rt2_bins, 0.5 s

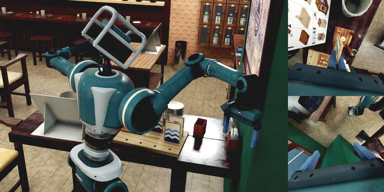R 257 -524 1202, 0 0 -100, 0 100 0, 110. L 317 592 1081, 1 0 -100, 79 62 0, 3. Base. Camera -639 -1062 1800, 58 70 -41, 78 -63 3

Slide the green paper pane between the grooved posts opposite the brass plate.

0 128 128 128 128 128 128 0 127 131 123 128 128 128 255 128 128 128
